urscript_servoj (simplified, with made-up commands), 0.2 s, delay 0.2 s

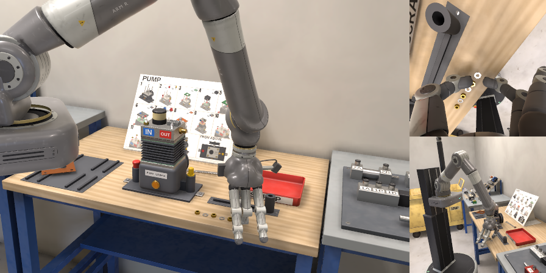R joints 18 51 14 108 -35 28 116, 566 -54 799, 0 0 -100, -29 -96 0, 20, tips 0 -22 158, 30 123 158, 0 20 160, -30 122 160. Torso joints 821. Base. Camera 46 -879 1354, 42 85 -33, 90 -43 4
servoj([0.3120, 0.8944, 0.2457, 1.8768, -0.6038, 0.4930, 2.0230])
rq_move(222)
set_thumb([0.000, -0.022, 0.158])
set_index([0.030, 0.123, 0.158])
set_middle([0.000, 0.020, 0.160])
set_ring([-0.030, 0.122, 0.160])
set_torso([0.821])
set_base([0.000, 0.000, 0.0000])

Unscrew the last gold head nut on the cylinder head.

servoj([0.4420, 0.7840, 0.4099, 1.9138, -0.7345, 0.6489, 1.6025])
set_thumb([0.000, -0.023, 0.158])
set_index([0.030, 0.125, 0.157])
set_ring([-0.030, 0.125, 0.157])
set_base([0.000, 0.000, 0.0002])
